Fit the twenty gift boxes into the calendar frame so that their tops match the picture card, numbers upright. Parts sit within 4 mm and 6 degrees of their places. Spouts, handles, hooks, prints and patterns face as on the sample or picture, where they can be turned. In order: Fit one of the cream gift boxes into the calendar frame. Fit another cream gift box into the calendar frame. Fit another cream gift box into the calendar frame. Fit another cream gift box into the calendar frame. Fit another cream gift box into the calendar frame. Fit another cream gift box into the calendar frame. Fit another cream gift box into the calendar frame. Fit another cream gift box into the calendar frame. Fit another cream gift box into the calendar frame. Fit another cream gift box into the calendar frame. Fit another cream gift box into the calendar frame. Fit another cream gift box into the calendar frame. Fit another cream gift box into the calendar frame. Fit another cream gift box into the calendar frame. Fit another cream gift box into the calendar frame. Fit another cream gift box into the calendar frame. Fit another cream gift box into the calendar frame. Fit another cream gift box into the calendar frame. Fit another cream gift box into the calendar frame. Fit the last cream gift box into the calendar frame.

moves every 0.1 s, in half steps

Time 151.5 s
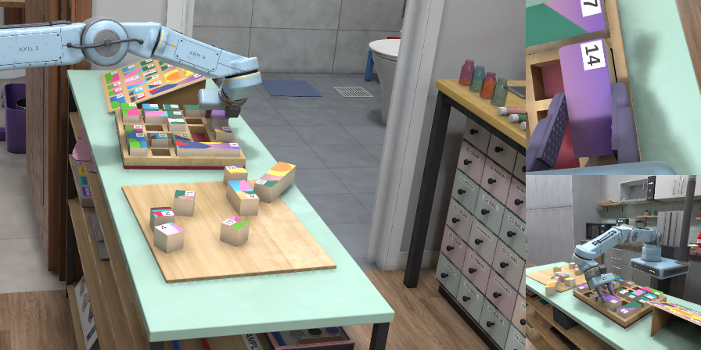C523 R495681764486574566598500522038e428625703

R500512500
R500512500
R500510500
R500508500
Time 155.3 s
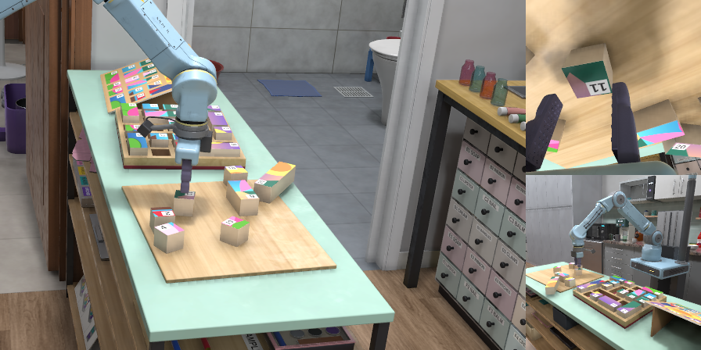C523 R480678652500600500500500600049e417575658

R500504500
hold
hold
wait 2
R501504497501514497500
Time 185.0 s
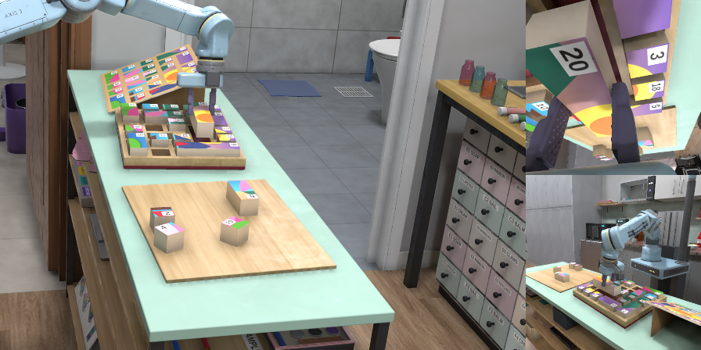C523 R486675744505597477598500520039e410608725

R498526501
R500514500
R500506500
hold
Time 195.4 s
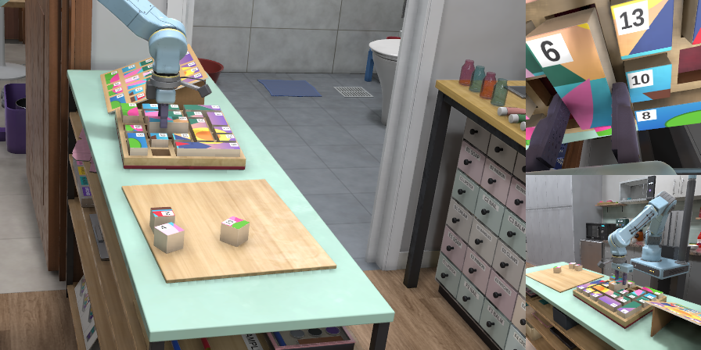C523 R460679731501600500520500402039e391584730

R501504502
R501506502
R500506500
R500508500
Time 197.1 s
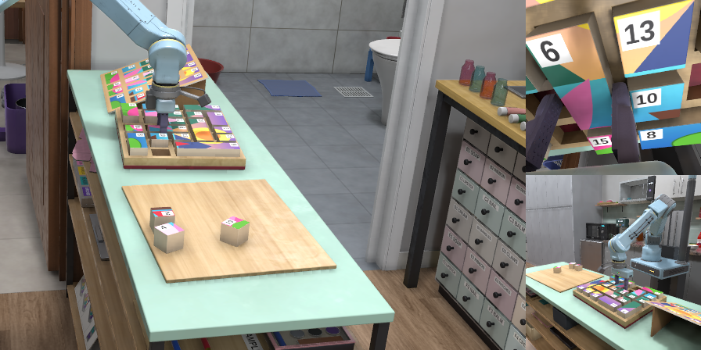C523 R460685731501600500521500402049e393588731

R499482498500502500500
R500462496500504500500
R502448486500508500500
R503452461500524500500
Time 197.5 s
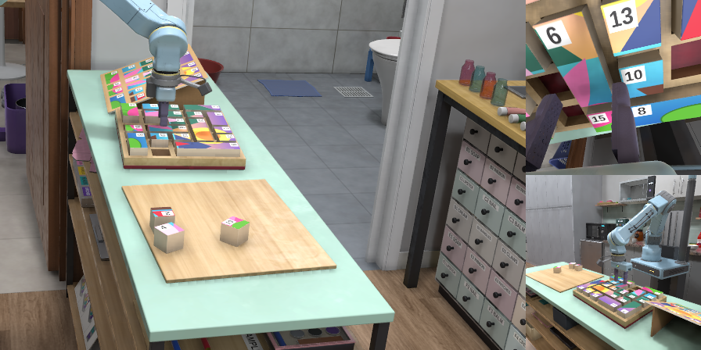C523 R460676729501600500516500401049e391583729

R505468437500540500500
R508482412501556502500
R508494394500566500500
R510500384500570500500
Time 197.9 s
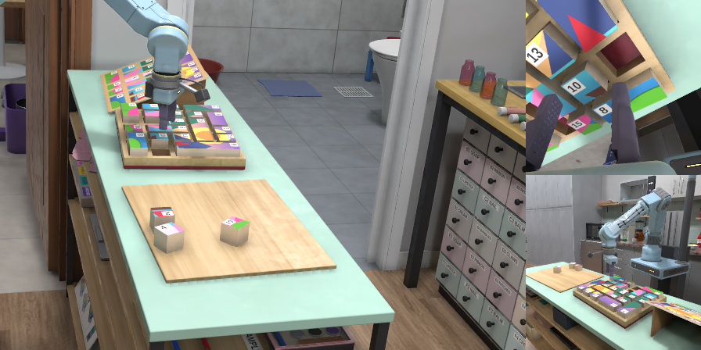C523 R462673709501600500472500404049e394579723

R510500384500572500500
R509500382500572500500
R508500383500572500500
R508500385500572500500
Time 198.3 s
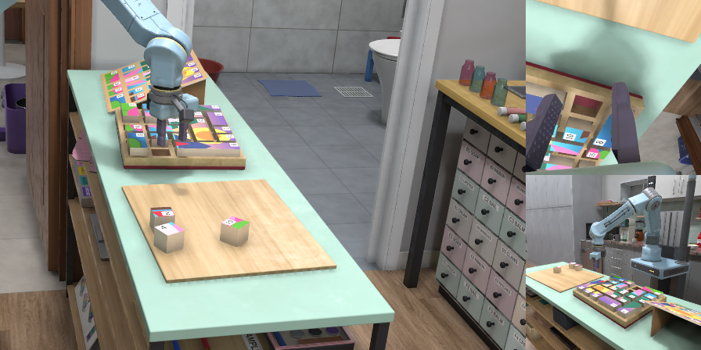C523 R465673683501600500426501432049e401579715

R510500384500572500500
R510500384500572500500
R509500387500570500500
R511500386500570500500
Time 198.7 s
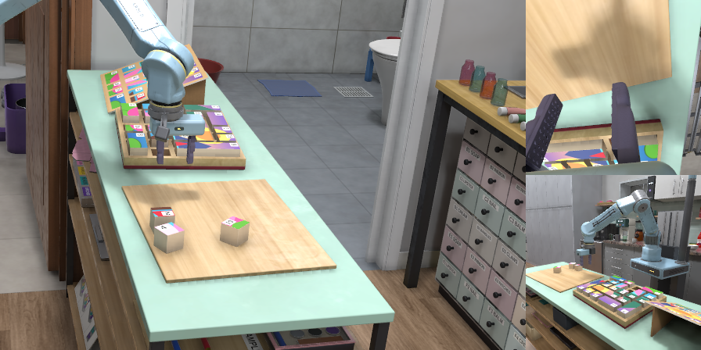C523 R467673658501600500402501481049e410581704

R511500381500572500500
R510500384500572500500
R509500387500572500500
R509500387498570501500
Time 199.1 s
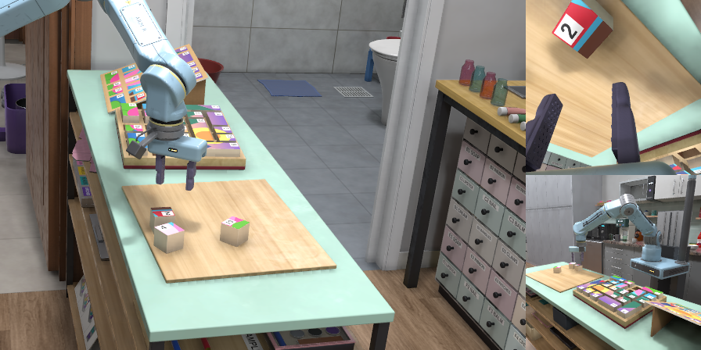C523 R470673632500600500406500535049e420586689

R509500387499570498500
R508504403499560498500
R506510421500548500500
R505522451500530500500
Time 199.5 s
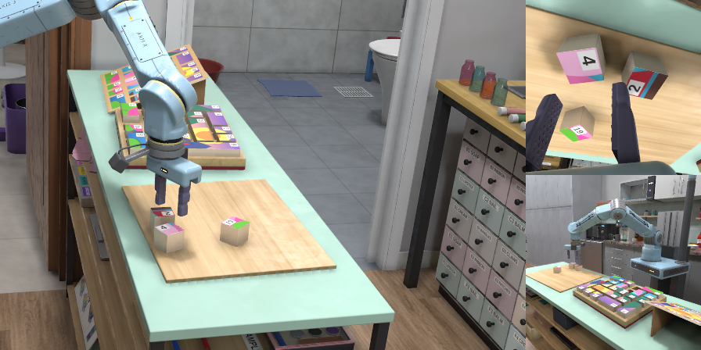C523 R471675613501600500428500570049e426591674

R502528477500516500500
R501522493
R501512497
R500504500
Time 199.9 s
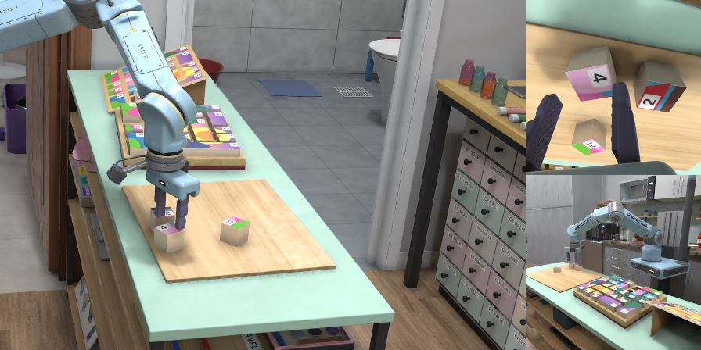C523 R472679611500600500432500573049e428595671

hold
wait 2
R502506504500502500500
R503514505
R503522505
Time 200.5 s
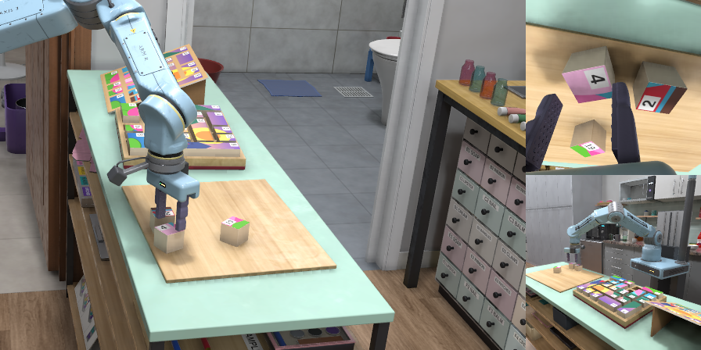C523 R472680611500600500432500573049e428596671

R501526502
R501524497
R503518496498500501492
R503510496
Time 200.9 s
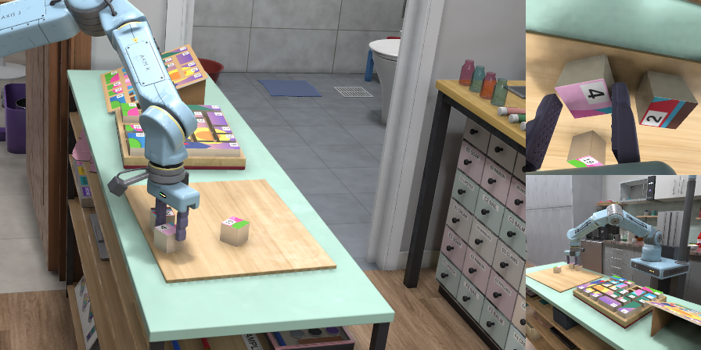C523 R472685611500600500432500573048e430599671

R502506499500500500487
R501502497
hold
hold
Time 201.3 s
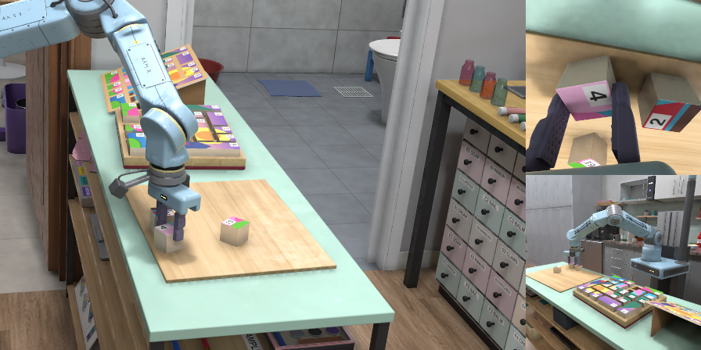C523 R473686611500600499432501573039e430599671

R500500500500500500494
hold
R500498500
R500492500e501502506
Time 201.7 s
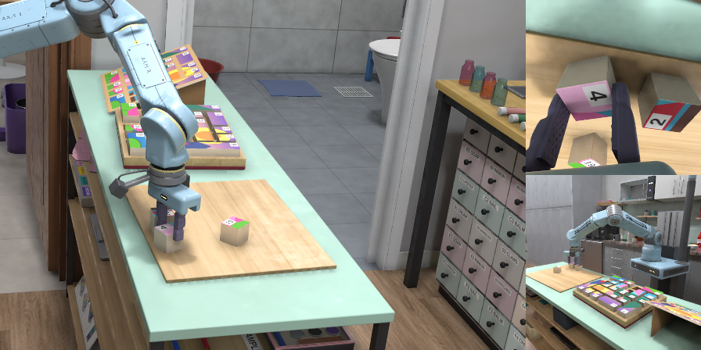C523 R473686611500600499432501573038e430599671

R500480500
R501458502
R498438501
R497440508500494500500
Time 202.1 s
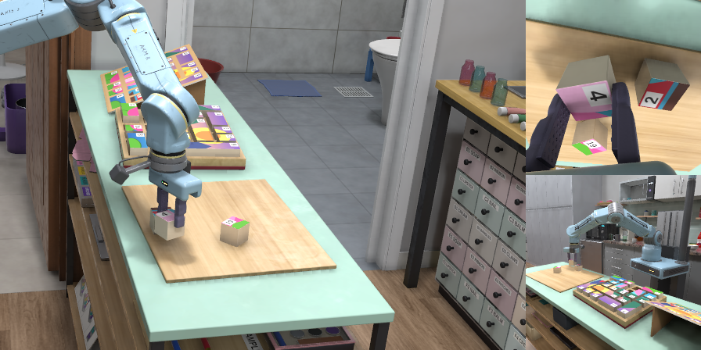C523 R472677611500600499432501573038e428595672

R498454519500484500500
R498472541500464500500
R496488560500448500500
R496498578500434500500
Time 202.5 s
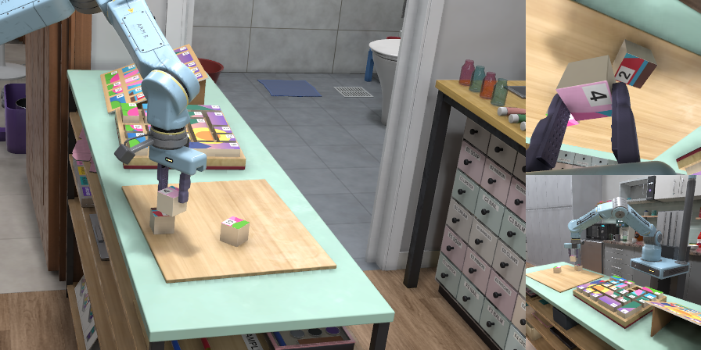C523 R472670619501600500416501555038e424589678

R492502584500426500500
R492500588500424500500
R492500588500424500500
R492500588501422502500
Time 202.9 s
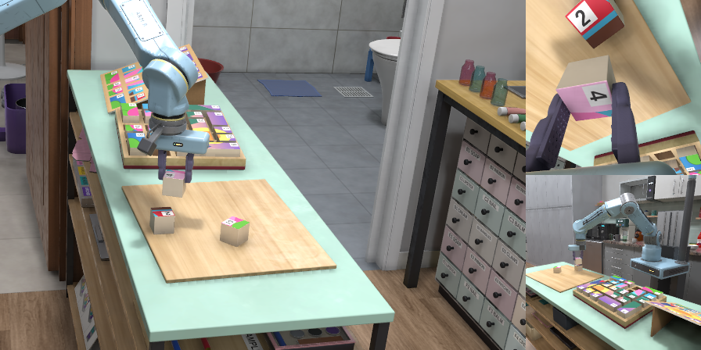C523 R470671638501600500400501501038e418584690

R490500589501422502500
R493498586500424500500
R491498587500424500500
R492500588500424500500e467486547
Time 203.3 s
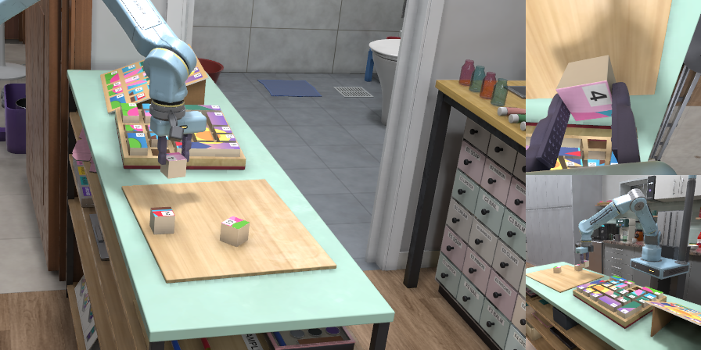C523 R468670658500600500416500445038e411579700

R491500587500426500500
R492500588500424500500
R492500588500422500500
R493500586500424500500
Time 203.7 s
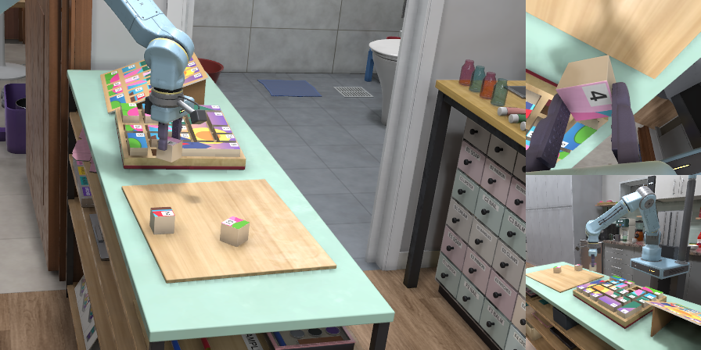C523 R466671677501600500460500408038e404576708

R493500586501426502500
R492498588500424500500
R491500587500424500500
R491500587500424500500
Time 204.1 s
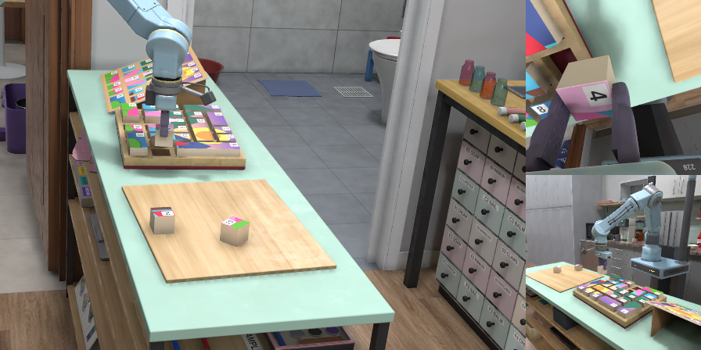C523 R464671696500600500516500401038e398574714

R494500588501422502500
R492500588501424502500
R492500588502424499500
R491500587502424499500
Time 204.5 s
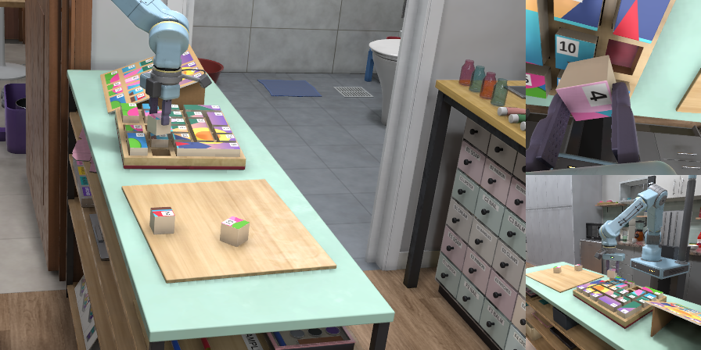C523 R462671715500600500568500427038e394574718

R492500588500422500500
R493500586500424500500
R493500586500426500500
R492500584500428500500
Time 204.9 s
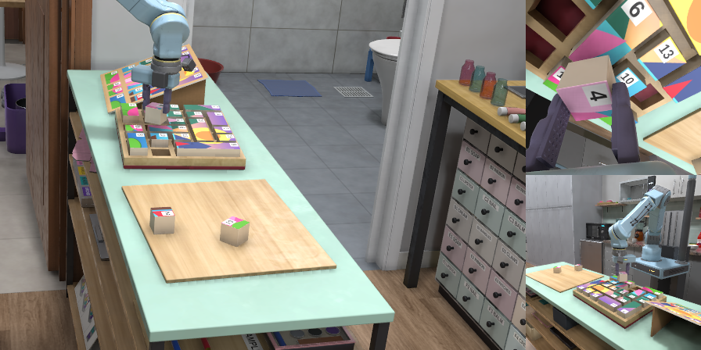C523 R460671734500600500597500477038e392576722

R493502577500432500500
R494508561500446500500
R496520542500464500500
R498532523500480500500
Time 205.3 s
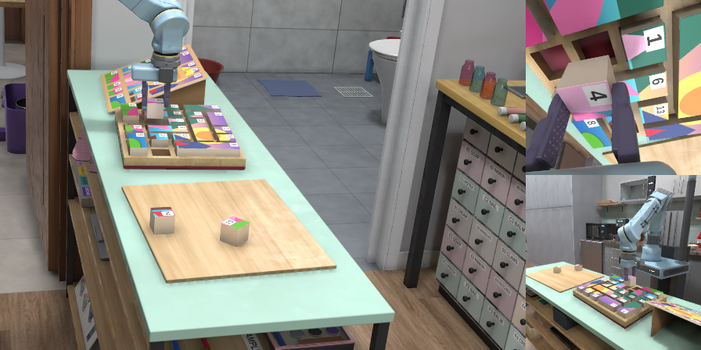C523 R458673748500600500598500518038e392580725

R499536507
R500526500
R500516500
hold
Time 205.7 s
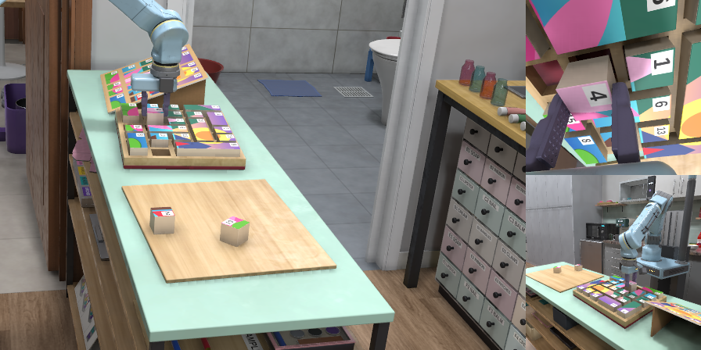C523 R458679749500600500598500521038e393583727

hold
hold
R500502500501498502500
R500504500504498503500
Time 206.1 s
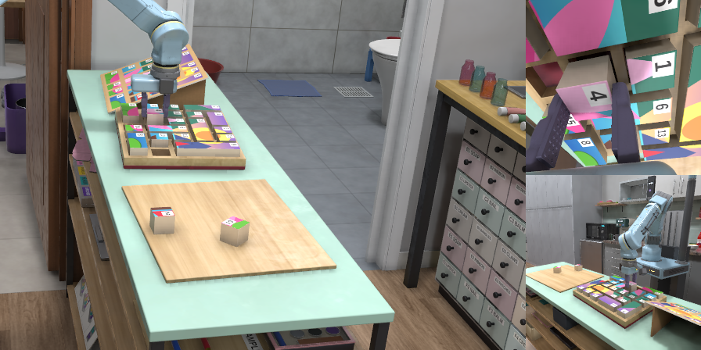C523 R458679749500600501598500521038e394583727

R500506500
R500506500503500501500
R500508500
R502508499
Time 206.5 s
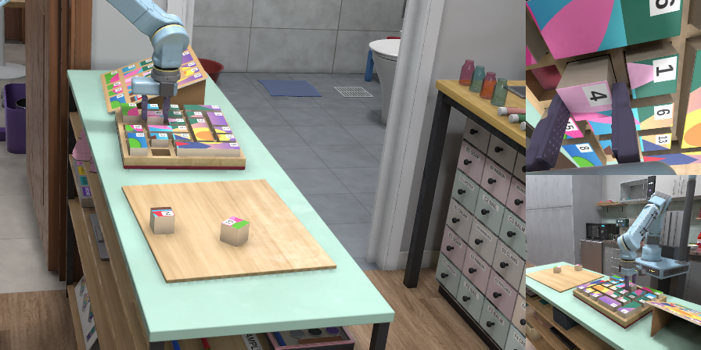C523 R458681749499600502598501521038e395584726

R500510500
R500510500
R500512500
R500512500
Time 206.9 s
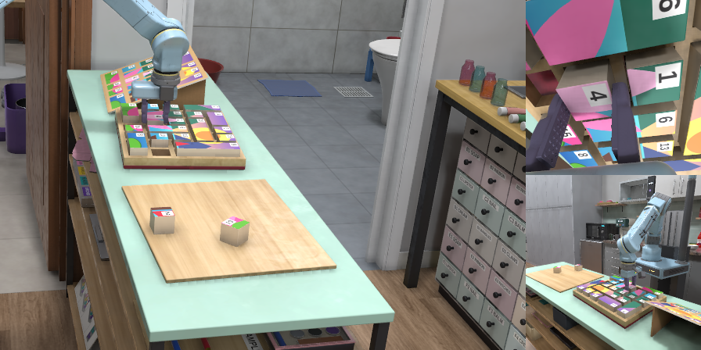C523 R458684749499600502598501521038e396585727

R500510500
R500508500
R500506500500500500510
hold
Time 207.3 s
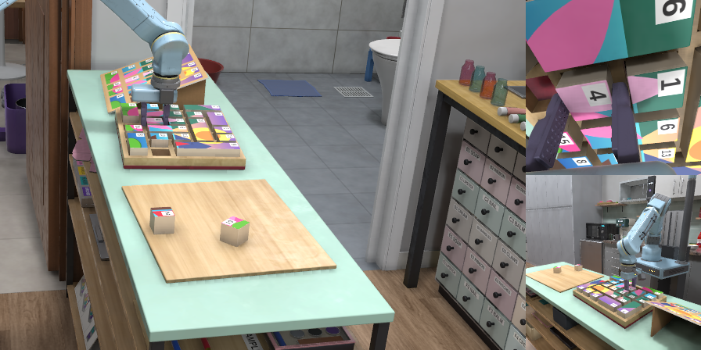C523 R458685749499600502598501521044e396586727

hold
hold
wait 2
R500492500
R500482500
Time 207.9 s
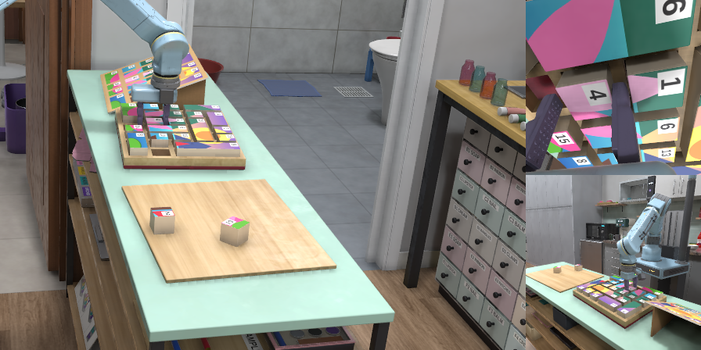C523 R458685749499600502598501521048e396586727

R501464497500502500500
R504448489500510500500
R511452472500526500500
R518468454500542500500
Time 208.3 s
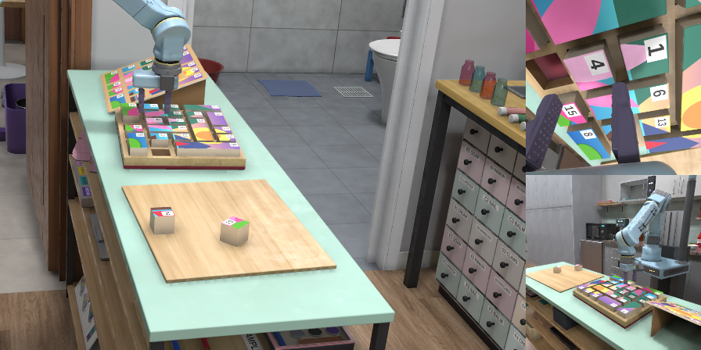C523 R459675746499600502599500512048e394581724

R523484433500558500500
R526494421498568501500
R530500414498574501500
R530502414500576500500
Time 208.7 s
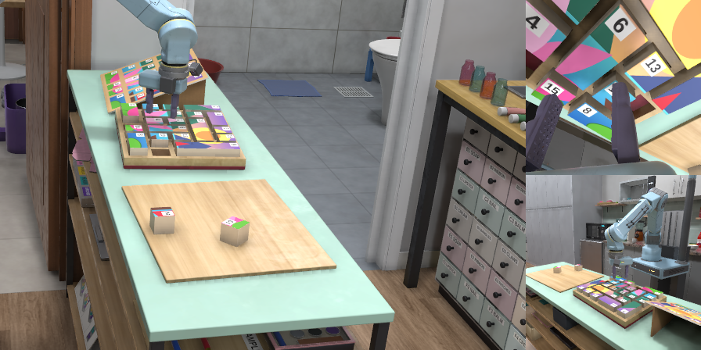C523 R465673730500600502593501464048e397579720

R529500413499576498500
R528500411500576500500
R529500413500578500500
R529498413500576500500
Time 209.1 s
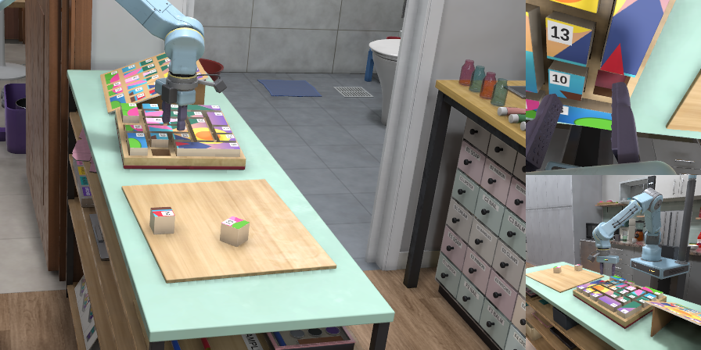C523 R472673711501600502557501418048e402580715

R527500414498576501500
R527500414498576501500
R529500413500576500500
R527500414500576500500
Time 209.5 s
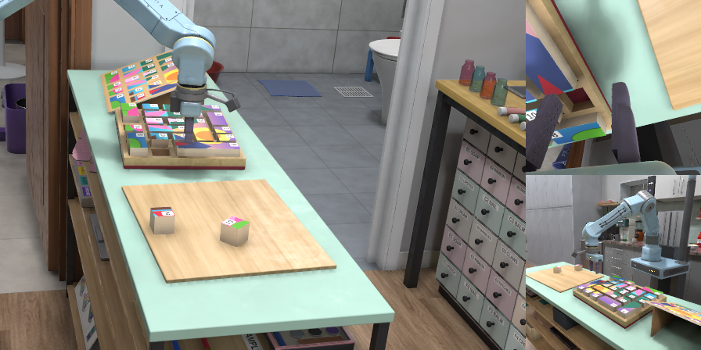C523 R478673692501600501503501400048e408583709

R527500414500576500500
R525500414500574500500
R526500412500576500500
R527500414500578500500
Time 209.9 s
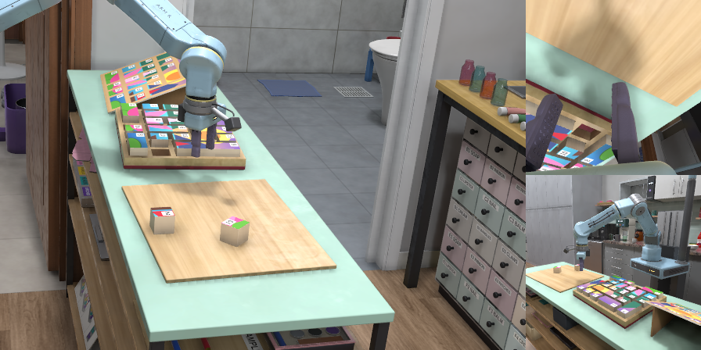C523 R484673673501600500448500414048e416587701

R527500414500578500500
R526500412500578500500
R527500414500576500500
R526500416500576500500
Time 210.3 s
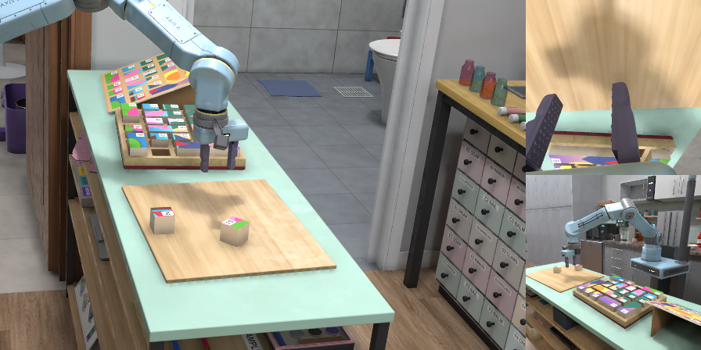C523 R490673654500600500409500458048e423593690

R526500416500576500500
R526500416500576500500
R527500418499574498500
R525502419499574498500
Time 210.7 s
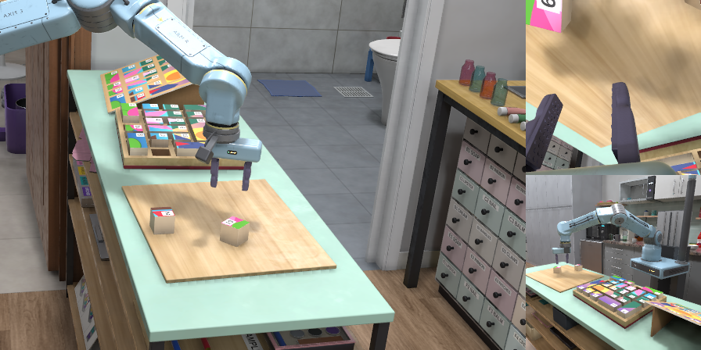C523 R496673635500600500401500514048e429599677

R522506427500564500500
R518510440500552500500
R512520465500534500500
R506526484500518500500
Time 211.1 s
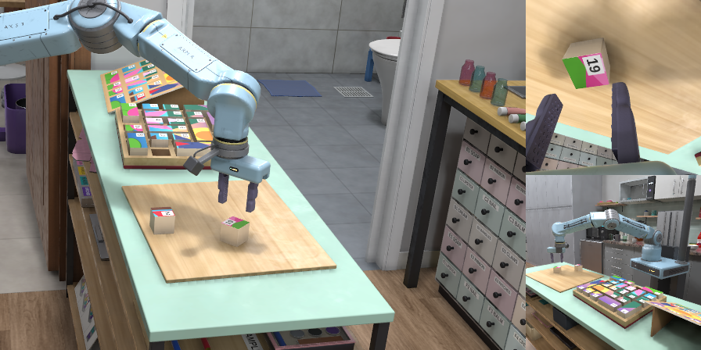C523 R500675623500600500414500550048e433606665

R502524495
R502514499
R500506500
hold
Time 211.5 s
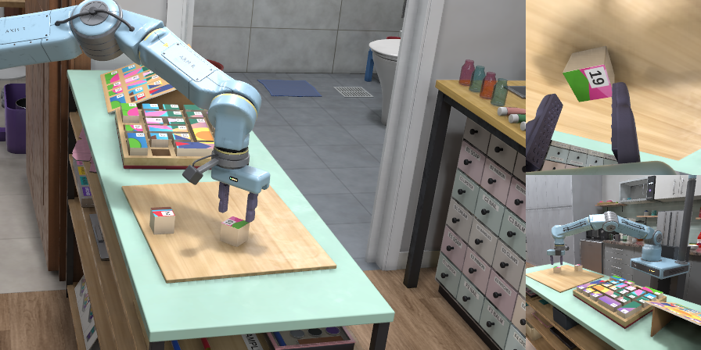C523 R500679622500600500415500553048e433608664

hold
hold
R504506503502498499500
R504514505502496499500
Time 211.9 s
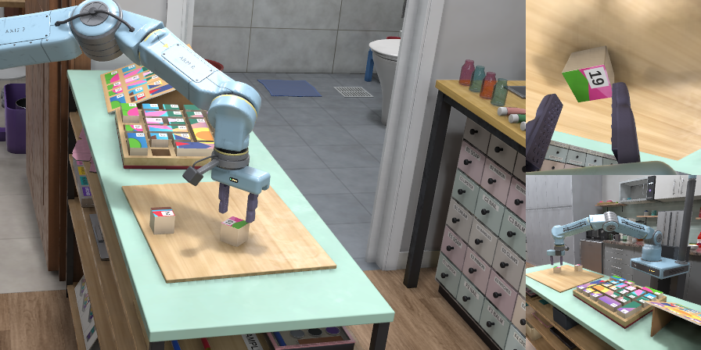C523 R500680622500600500415500552048e433609664

R502522504
R501524502
R502522499
R504520498500500500492
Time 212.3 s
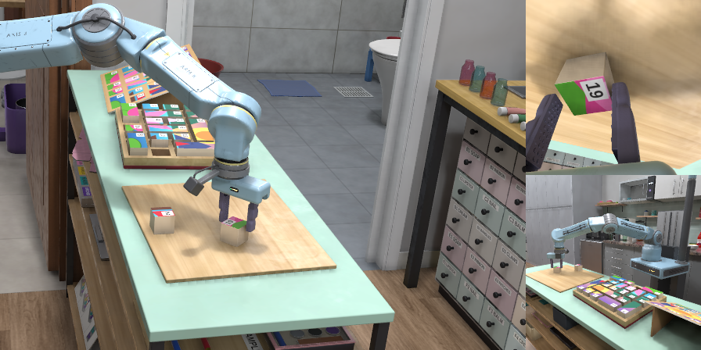C523 R501685622500600500414500551048e434611664

R504512498
R504506498500500500489
hold
hold
hold
